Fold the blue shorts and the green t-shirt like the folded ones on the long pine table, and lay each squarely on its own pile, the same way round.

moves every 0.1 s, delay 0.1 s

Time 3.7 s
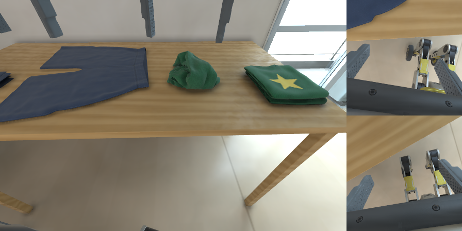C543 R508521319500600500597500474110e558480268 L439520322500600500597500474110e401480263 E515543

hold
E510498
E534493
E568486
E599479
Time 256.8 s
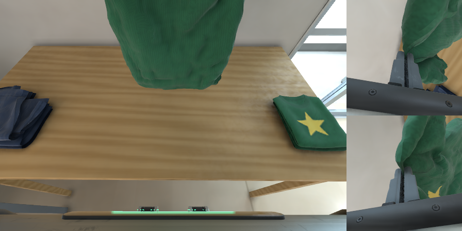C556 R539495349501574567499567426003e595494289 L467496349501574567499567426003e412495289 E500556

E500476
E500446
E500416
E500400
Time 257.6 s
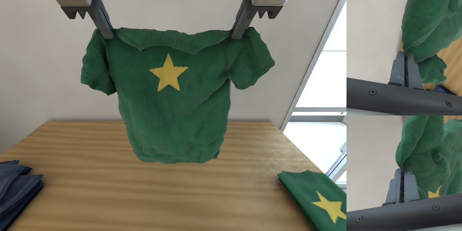C529 R540506344501574567499567426003e595505285 L467506345501574567499567426003e412506285 E500529

hold
hold
hold
hold
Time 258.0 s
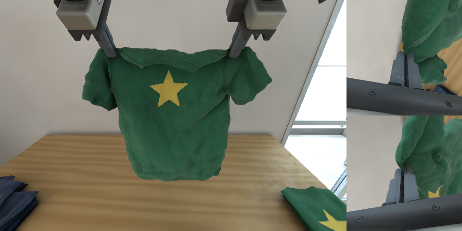C526 R540507344501574567499567426003e595506284 L467507345501574567499567426003e412507285 E500526

hold
hold
hold
R500500501 L500500501
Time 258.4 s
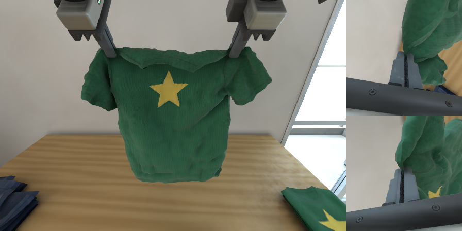C526 R540507344501574567499567426003e595506284 L467507345501574567499567426003e412507285 E500526

R500500502 L500500503 B498500500
R500500504 L500500505 B496500500
R500499506 L500500506 B494500500
R500499508 L500499507 B492500500
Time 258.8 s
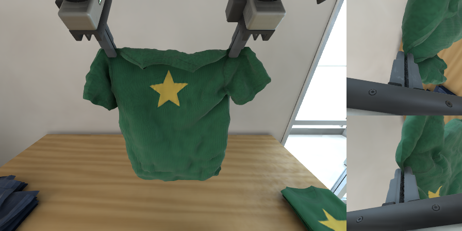C526 R539507345501575567499567425003e594506284 L467507346501575567499567425003e412507285 E500526

R500500510 L500500509 B490500500
R500500511 L500500511 B489500500
R500499512 L500500512 B488500500
R500500513 L500500514 B486500500
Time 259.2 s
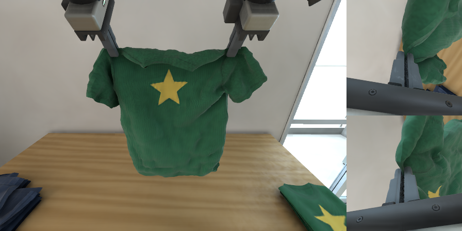C526 R540507349501575567499567425003e593506286 L467507350501575567499567425003e414507286 E500526

R500500514 L500500515 B485500500
R500499515 L500499515 B485500500
R500499516 L500499515 B484500500
R500500517 L500500516 B483500500
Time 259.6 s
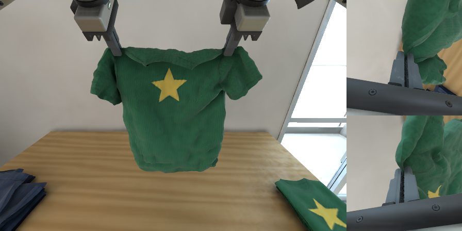C526 R539507355501575567499567425003e590506287 L467507356501575567499567425003e417507288 E500526

R500500516 L500500516 B483500500
R500499516 L500499516 B484500500
R501500517 L500500517 B484500500
R500501516 L500500516 B485500500
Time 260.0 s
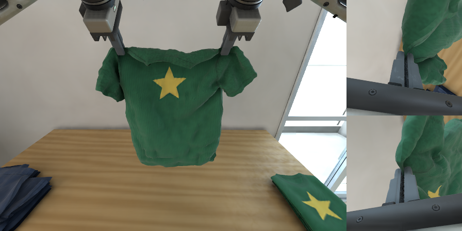C526 R540507362501575567499567425003e586506289 L467507363501575567499567425003e420507290 E500526

R500500514 L500500514 B485500500
R500499513 L500500513 B486500500
R500500513 L500500513 B487500500
R500500512 L500500512 B489500500
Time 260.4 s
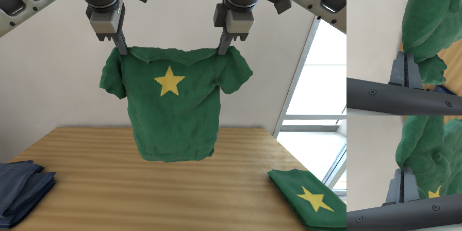C526 R540507369501575567499567425003e583506290 L468507369501575567499567425003e424507291 E500526

R500500510 L500500510 B490500500
R500500508 L499500508 B492500500
R500500506 L500500506 B494500500
R500499504 L500500504 B496500500
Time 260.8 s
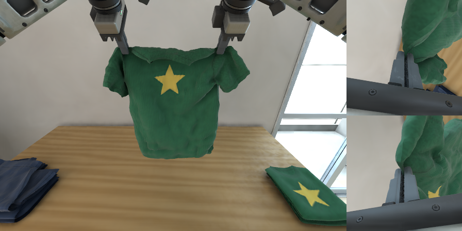C526 R540507373501575567499567425003e579506292 L467507374501575567499567425003e427507292 E500526

R501500503 L500500503 B497500500
hold
hold
hold
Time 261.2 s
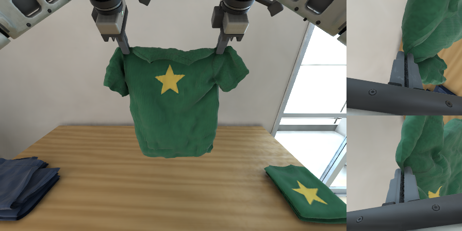C526 R540507374501575567499567425003e578506292 L468507375501574567499567426003e428507293 E500526

hold
hold
hold
hold
